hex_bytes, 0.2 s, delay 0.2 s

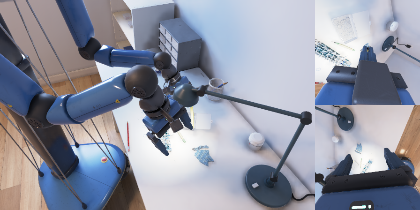R 52 520 379, 40 92 -2, -68 28 -67, 94. L 139 683 681, 54 79 -29, 66 -61 -44, 6. Camera 1591, 0 71 70, 100 0 0

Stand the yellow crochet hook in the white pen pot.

800800800800800800000AC77F57B18CD90CABCFFF
